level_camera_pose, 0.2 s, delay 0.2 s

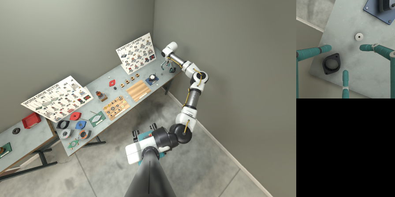R 215 921 712, 5 100 4, -59 0 81, 76, tips 0 -45 199, 39 22 199, -39 22 199. Base. Camera 1012, 0 93 36, 100 0 0
R554730428505600504441500581076t500500500i500500500m500500500 B500500500

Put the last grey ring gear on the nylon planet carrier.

R573740438508600506441500581085t500496500i504502500m496502500
